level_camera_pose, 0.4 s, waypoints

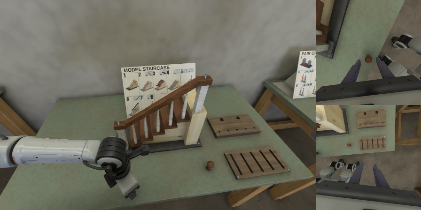R 412 283 195, 0 100 0, 99 0 -10, 38. L -110 577 171, 0 100 0, 63 0 -78, 60. Base. Head 6 43. Camera 1361, 0 68 73, 100 0 0
R603571299500600500599500490038 L472644293500600500563500422060 B500500500 E500500

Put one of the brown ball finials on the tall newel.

L473652293 E500501
